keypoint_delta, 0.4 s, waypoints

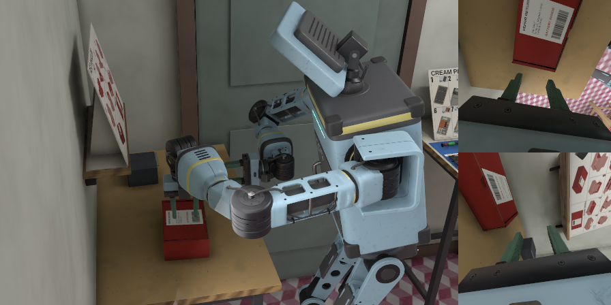R -21 933 1484, -99 6 -13, -6 -100 -2, 50. L -124 917 1251, 0 100 -1, 99 0 13, 50. Base. Camera 1089, 0 50 87, 100 0 0

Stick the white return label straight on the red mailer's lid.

done
